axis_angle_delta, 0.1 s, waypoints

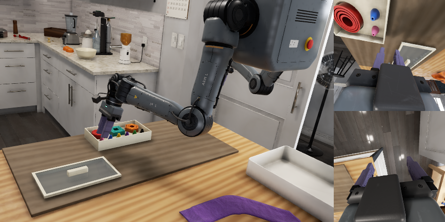R 567 -378 184, 20 -5 -98, 0 -100 5, 94. L 364 475 104, 1 32 -95, -100 2 -1, 29. Base. Camera -602 975 608, 72 -61 -34, -61 -78 11

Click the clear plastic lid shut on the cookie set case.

right position: 0.1 0.0 0.0
left position: -4.4 5.7 0.0; rotation: -1.00 0.02 -0.01 5.9
base: 0.0 0.0 0.0
